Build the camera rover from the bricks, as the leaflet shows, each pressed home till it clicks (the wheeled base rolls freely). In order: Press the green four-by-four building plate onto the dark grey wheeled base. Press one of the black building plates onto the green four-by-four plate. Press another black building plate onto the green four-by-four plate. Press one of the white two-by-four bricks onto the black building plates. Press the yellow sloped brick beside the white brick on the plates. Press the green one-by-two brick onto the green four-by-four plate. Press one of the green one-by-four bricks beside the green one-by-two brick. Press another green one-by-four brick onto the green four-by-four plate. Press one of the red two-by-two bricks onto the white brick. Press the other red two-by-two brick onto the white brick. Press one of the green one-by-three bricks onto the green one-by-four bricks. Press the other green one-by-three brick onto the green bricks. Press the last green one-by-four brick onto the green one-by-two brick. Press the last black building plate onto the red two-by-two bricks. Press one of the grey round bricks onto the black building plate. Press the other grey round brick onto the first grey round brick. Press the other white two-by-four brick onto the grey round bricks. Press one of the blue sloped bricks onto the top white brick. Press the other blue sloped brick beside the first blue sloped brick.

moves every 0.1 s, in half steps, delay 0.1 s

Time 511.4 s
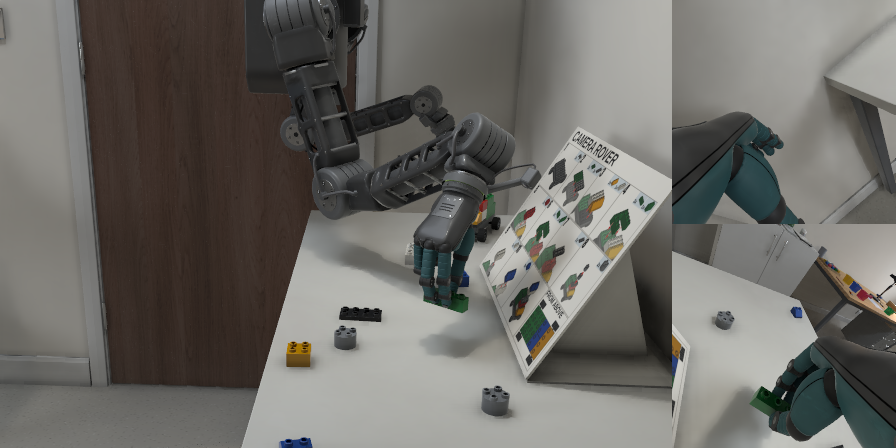C517 R541592482500600500440500420013t515532624i524559626m507559625r490541560e506578571 L583601690500600500402500518096t515512623i521394624m504394625r487393622e479576729

R518496559502462499500
R516494558502460499500
R517494558502460499500
R517494556500462500500e453510524
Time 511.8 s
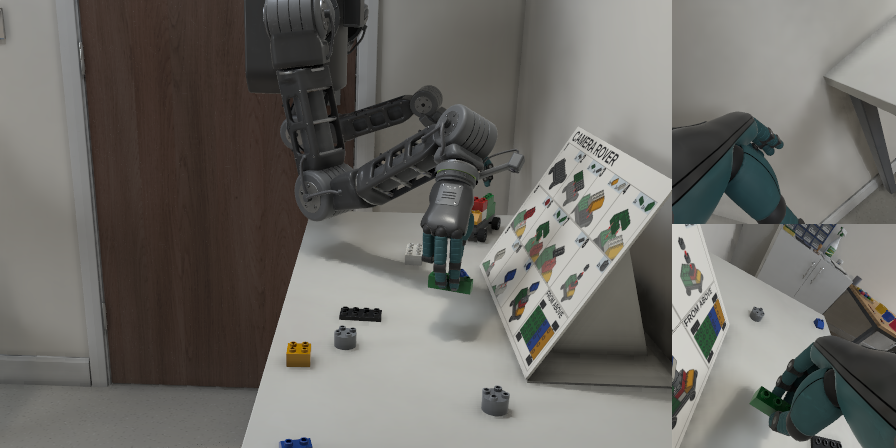C517 R544591495500600500466500406013t515532624i524559626m507559625r490541560e498582579 L583601690500600500402500518096t515512623i521394624m504394625r487393622e479576729

R516496558500462500500e435508503
R515494556500462500500e420504481
R515494556502462499500e420498468
R515494556502462499500e421494461
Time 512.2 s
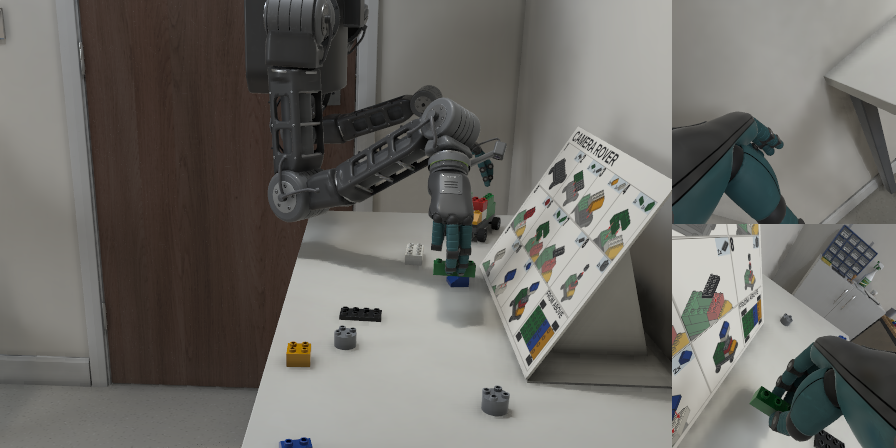C517 R548589507500600499493499400013t515532624i524559626m507559625r490541560e485583580 L583601690500600500402500518096t515512623i521394624m504394625r487393622e479576729

R515494556502460499500e426488455
R517494556502460499500e430482450
R517494556502462499500e444482459
R517494558502462499500e460488479
